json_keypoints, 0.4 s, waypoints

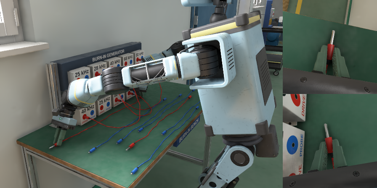R 596 -225 15, 12 -49 -86, -97 -23 0, 13. L 612 470 15, 1 51 -86, 100 -2 0, 13. Base. Camera -240 1129 624, 49 -80 -35, -85 -52 0
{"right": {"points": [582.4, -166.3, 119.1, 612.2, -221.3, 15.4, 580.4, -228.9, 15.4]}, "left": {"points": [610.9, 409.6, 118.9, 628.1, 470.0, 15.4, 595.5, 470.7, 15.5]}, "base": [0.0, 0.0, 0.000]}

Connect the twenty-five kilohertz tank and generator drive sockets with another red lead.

{"right": {"points": [578.9, -166.7, 123.1, 602.8, -223.0, 19.4, 583.1, -227.8, 19.4]}, "left": {"points": [605.7, 409.7, 122.0, 617.1, 470.0, 18.4, 597.1, 470.6, 18.5]}, "base": [-0.3, -0.1, 0.000]}
